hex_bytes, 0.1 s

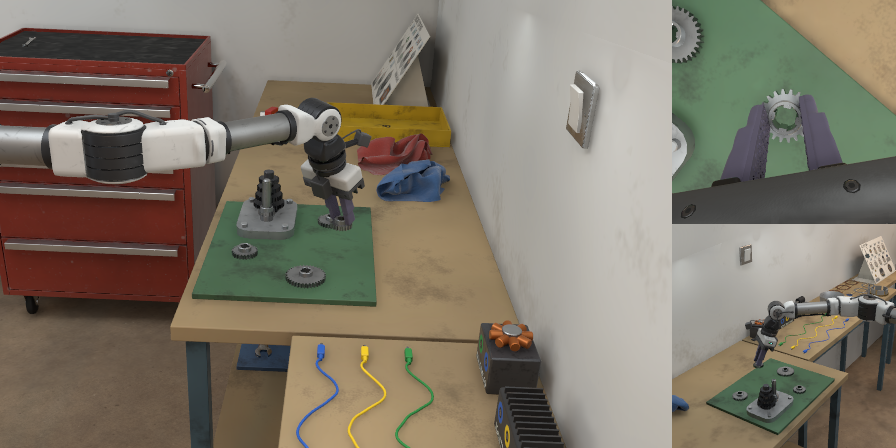R 36 601 1337, 23 93 27, 78 -1 -63, 25. Camera 699, 2 42 91, 100 -4 0

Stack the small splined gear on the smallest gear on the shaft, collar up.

82D6E178F8337F8783FFF
